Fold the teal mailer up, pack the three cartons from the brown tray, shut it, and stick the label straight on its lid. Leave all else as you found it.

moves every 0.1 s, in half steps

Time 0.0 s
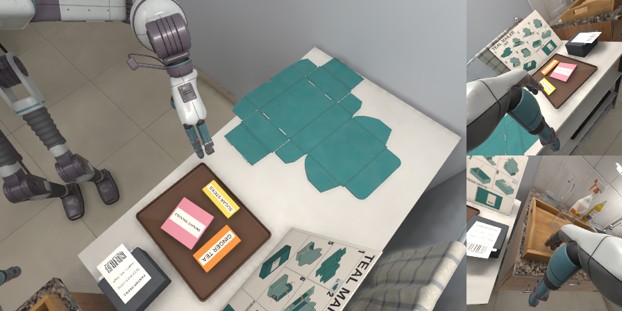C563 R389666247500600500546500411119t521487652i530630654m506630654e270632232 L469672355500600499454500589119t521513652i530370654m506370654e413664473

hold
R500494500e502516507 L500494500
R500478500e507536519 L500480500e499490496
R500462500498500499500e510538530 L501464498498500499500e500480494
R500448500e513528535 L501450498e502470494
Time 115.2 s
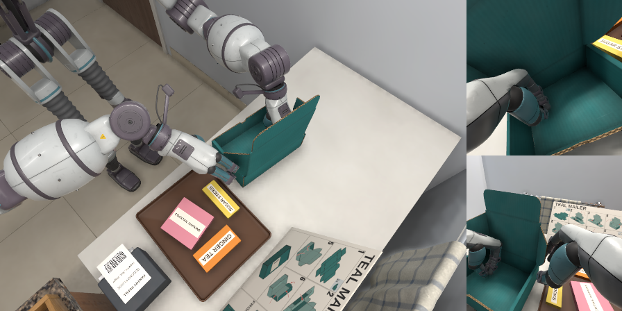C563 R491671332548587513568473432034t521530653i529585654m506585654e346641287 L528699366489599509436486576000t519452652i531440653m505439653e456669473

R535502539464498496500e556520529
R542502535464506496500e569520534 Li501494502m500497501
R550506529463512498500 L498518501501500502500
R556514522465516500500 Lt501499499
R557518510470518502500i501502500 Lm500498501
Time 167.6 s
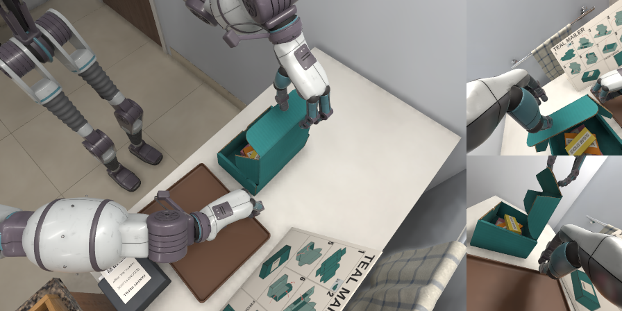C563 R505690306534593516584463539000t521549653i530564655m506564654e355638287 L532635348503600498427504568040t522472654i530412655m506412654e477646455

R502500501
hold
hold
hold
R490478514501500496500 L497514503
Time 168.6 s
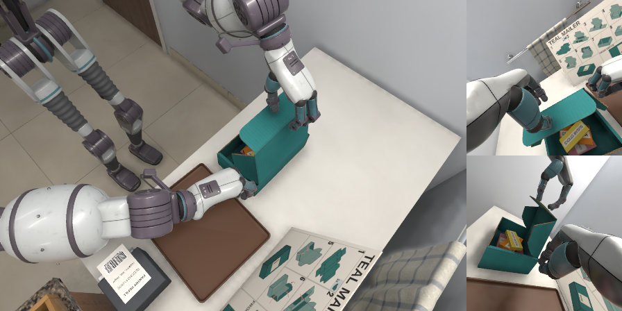C563 R500676315539590517583457537000t521549653i530564655m506564654e347634283 L527644352502600498427502569040t522472654i530412655m506412654e474651460

R480450534504502495500 L477536523503500503500
R481452536504502495500 L477538521503500503500
R492466541504502495500 L480542517503500503500
R504484545e504500501 L485546515t499501499
R508504544501500498500e511506505 L488544511497500497500
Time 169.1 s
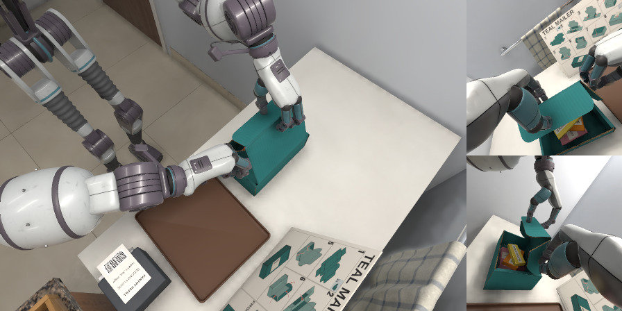C563 R498667326543588518582453534000t521549653i530564655m506564654e344632281 L522654357500600501427500569040t521472653i530411655m506412654e469657466

R506514537 L490540512488500490500
R496524528t500502499i500498499 L485538515482500482500
R488528521 L483532516478500475500t502500501i500502500
R479528508i500499500 L481530515477500477500t502496500i500505499m500502499
R475524493 L484528514480500482500t502494500
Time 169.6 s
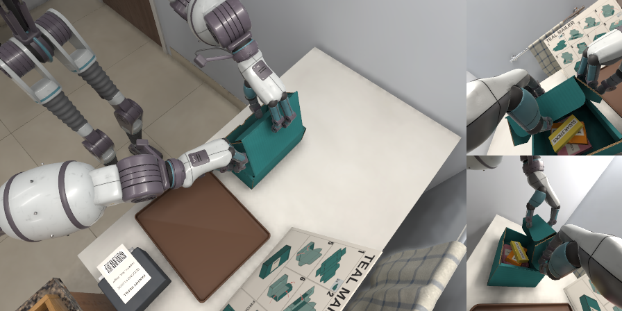C563 R495673331543588518581453534000t521549653i530564655m506564654e342635283 L519661360517597484429523567042t521472653i530411655m506410654e459667480

R478516469500498500500 L490522507489500488500m500503499
R485516450500496500500 Lt500496500i500505499m500503500
R512526437502490501500 Lt500496499i499507499m500504500
R539538430502484499500 Lt500495499
R556544427503480497500 Lt500498500i500505500m500502500
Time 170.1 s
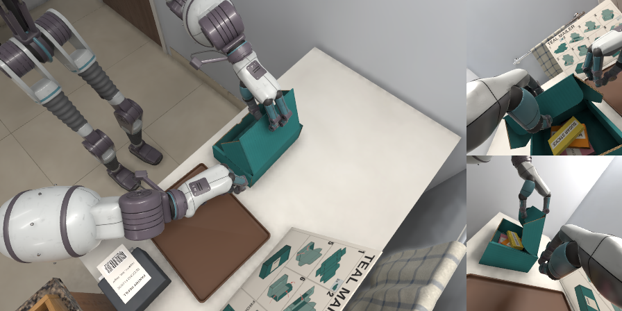C563 R497680316543588523578452541000t521549653i530564655m506564654e342635283 L518662360521596481430528566035t521469652i529413654m506413654e455670485

R561548426501480496500t501503500 Lt500499500i500503500m500501500
R564546443501478496500 Lt500501500i500502500
R565542469504476493500t501503499 Lt500502500
R566538502505474491500t501503499 Li500501500m500500501
R565534533505474491500 Lt500501500
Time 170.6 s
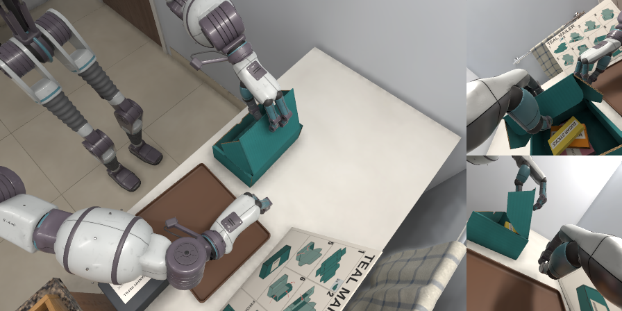C563 R514691308542583536563445554000t521549653i530564655m506564654e368645298 L518662360521596481430528566039t521471653i530412655m506412655e455670485

R562522553504482495500e594496550
R554512559501490498500e567492536 Lt500501500m500501499
R546504557e546496528
R544500558e536500527
R536500554e525502522 L500504500
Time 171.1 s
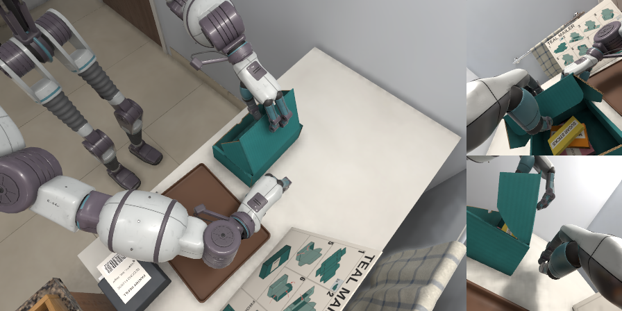C563 R527693324540582540558443558000t521549653i530564655m506564654e386645308 L518663360521596481430528566041t521473653i530412655m506412655e455670485

R528500548e516504517 Lt500498500
R515500535e504506509 L498506501498500499500t500497500i500503499
R503498526 L495510503497500497500
R498500514 L489520509489500488500
L482532518481500478500m500503499
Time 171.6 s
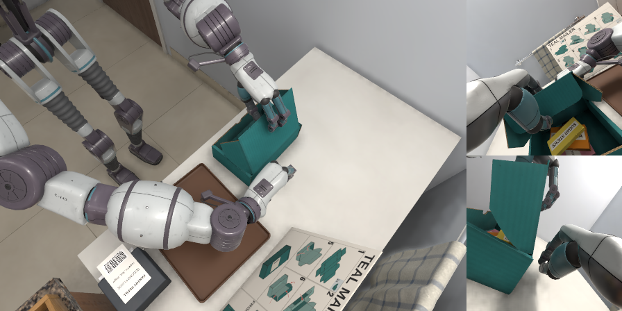C563 R530693331540582540558443558000t521549653i530564655m506564654e387646311 L517664361526593475432536564040t521471653i530411655m506411655e452671488

L477544523475500472500t500498500i500505499
L477546521473500471500i500506499
L480544517473500471500t500497500
L483544516475500472500t500499500i500503500
L487542511481500480500t501500500i500502500
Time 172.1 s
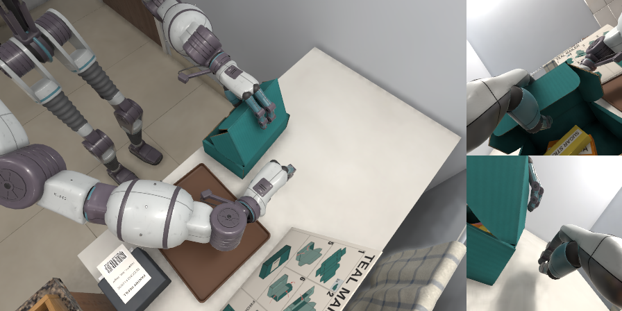C563 R529693331541582540558443558000t521549653i530564655m506564654e387646311 L513671365547576455444565552038t521470653i530409654m506414654e428682501

L494540507493500490500t501501500i500503500m500499500
hold
Lt500497499i500511499m500501500
R504500499 Lt501493499i500513499m500502500
Lt501489498i500516498m500503499
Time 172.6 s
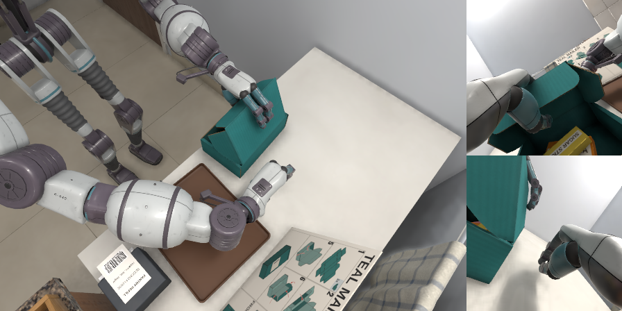C563 R529693331541582540558443558000t521549653i530564655m506564654e387646311 L512671365547576455444565551036t522467652i530407654m506415654e425683502

hold
R507496498 Lt500496499i499514499m500501500
Lt500500501i499511500m500500501
R507498498 Lt500502501i500510500m500499501
Lt500503501i500510500m500498501
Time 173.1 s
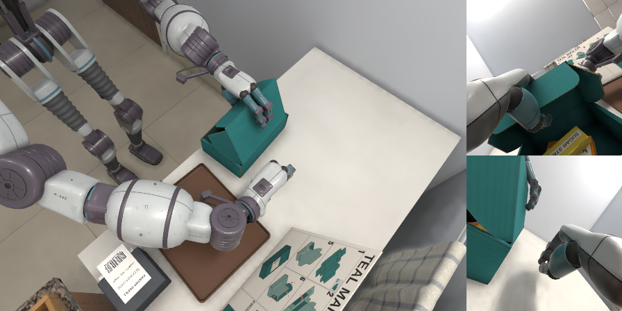C563 R529693331541582540558443558000t521549653i530564655m506564654e387646311 L512671365547576455444565551035t522466652i530406655m506415654e425683502

Lt500503500i500510499
R503498497t501502499i500499499m500501500 L504534499t500501500i500507500m500499500
R498492493t501490501i500511501m500512502 L504528499t500499500i500502500m500501500
R495488490t500473501i500524502m500524501 L504520499499500496500t500498500i500499500
R493486488t500466500i500531500m500534500 L505510497501500496500t500499500m500500499
R493484488i500521499 L505502497501500496500i500502500m500499500
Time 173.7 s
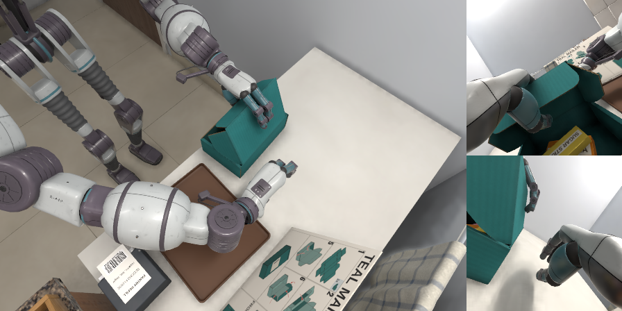C563 R528691330541582540558443558041t521526654i530587656m506588655e385646309 L512671365547577456443564552039t522468652i530402654m506415654e426683502

R493484488i500515498m500514499 L503494497t500501500i500502500m500498500
R491486489 L501488498501498498500t500503500i499500500m500497500
R488486490i500505500 L501484498504498501500t500510500i500496500m500491500
R489488488 L500484500505500504500t500516500i500491500m500488500
R489490488 L500486500505500505500t500518501i500487500m500487501
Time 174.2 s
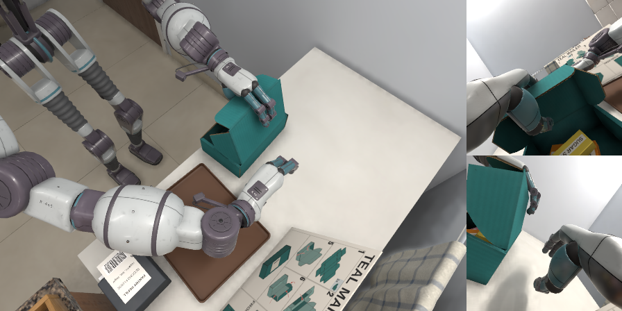C563 R526686326541582540558443558068t521514653i530602655m506602654e382645306 L513667365546578458442562553056t522478652i530398654m506406654e428682500

R491490489 L499486502506500508500i500485500m500489501e531486501
R491488489 L499486502506500508500m500493500
R489488488 L499486502508500509500t499500500i500501500m500498500
R488488490 L498482501508500509500t500502500i500502500m500497500
R489488488e489492487 L498474501508500509500t500503500m500497500
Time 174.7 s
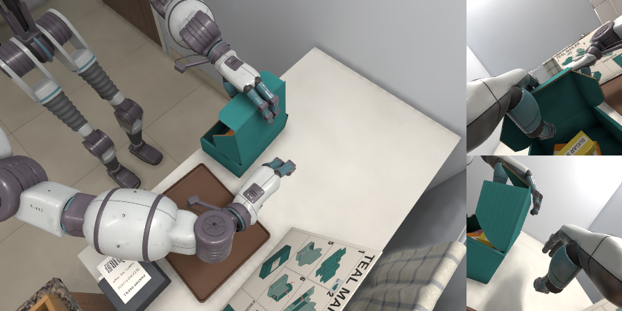C563 R523682323541582540558443558068t521514653i530602655m506602654e379644303 L512663366541584463438555556078t521490653i530387655m506395655e436679499

R489488488e489492487 L495468503509500511500i500501500m500497500
R489488488e491494489 L495460505511500512500
R491490489e490496491 L495452505511500512500i500502500
R491488489e490496491 L495444505511500513500i500503500
R489488488e490496491 L492440506512500516500i500503500
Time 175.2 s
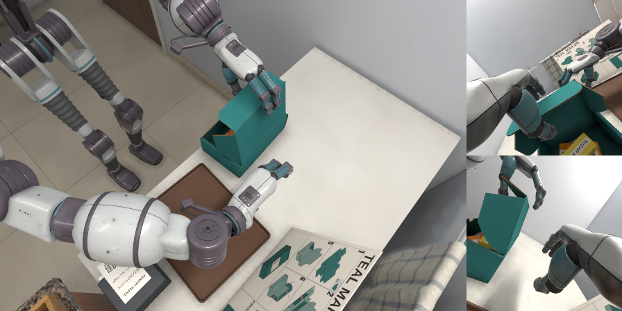C563 R520678320541582540558443558068t521514653i530602655m506602654e376642299 L510652367532590471433543560082t521492653i530389655m506392655e447674493

R488486490502500501500i500499500m500499500e487494488 L493436509512502516500t500498500m500503500
R487486494503504503500e481494486 L501438517512504516500t500495500i500504500m500505500
R484486499504510507500 L515446529508508517500i500505500m500505500
R478482510506514514500 L531458544503514518500t500496500i500505500
R474482518507520519500 L546476557499518518500t500499500i500501500
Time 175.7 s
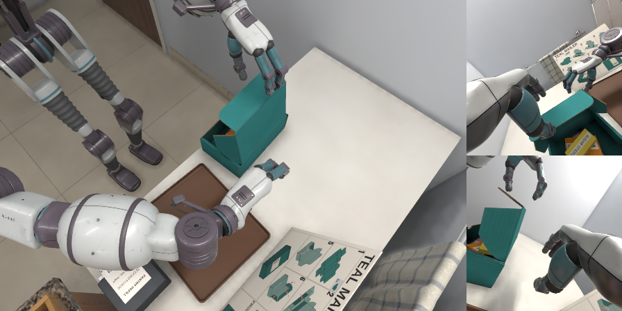C563 R516674320538583540565445552068t521514653i530602655m506602654e370640295 L512637373517596477432529568071t522488653i530395655m506397655e461664490

R473478523508524521500 L558492560494522519500t500492500i500505500m500503499
R471478523510526524500 L566508554490524520500t500499500i500502500m500501500
R471480523512526524500 L569532541490524520500m500499500
R471480523512528522500 L569552526490522520500m500499500
R472480525512528522500 L563566514492522521500
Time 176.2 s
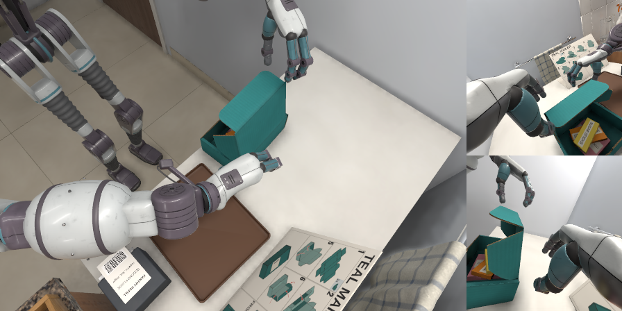C563 R508668326530587539585457530067t521514653i530601655m506602654e359631284 L527641385495595469443523579068t522486653i530398655m506398654e464658502

R470480525512526524500e478440462 L552568507492522521500
R470478525512526524500 L540568499491522518500
R471478523512526524500 L526566495491522518500
R470480525512526524500 L513564489493522519500
R476480520508524521500 L507554490493520517500
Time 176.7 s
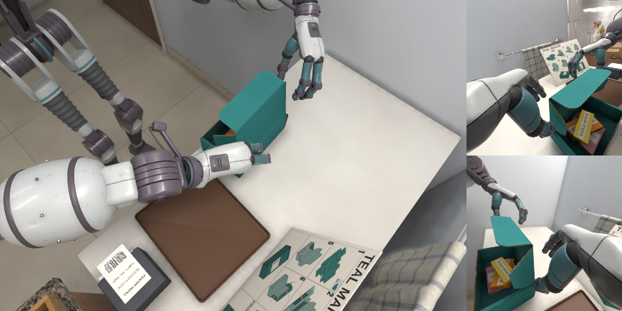C563 R500663332521588542597475503067t521514653i530601655m506602654e354618277 L536657385471589465457520588068t522486653i530398655m506398654e465659497

R486488513504514514500 L502532492495512509500
R495496503
hold
hold
hold
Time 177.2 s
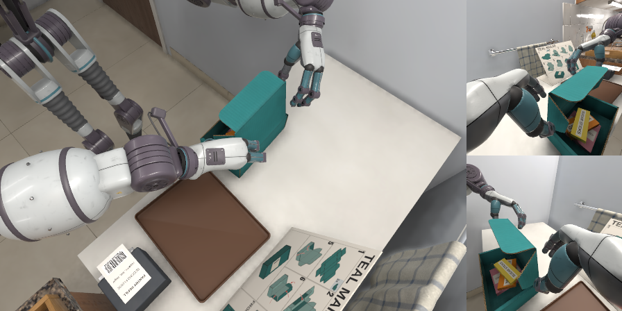C563 R498661334519589542598481497067t521514653i530601655m506602654e353617276 L536661384466587465461521590068t522486653i530398655m506398654e465659494

hold
R500504500
R498504501
hold
hold
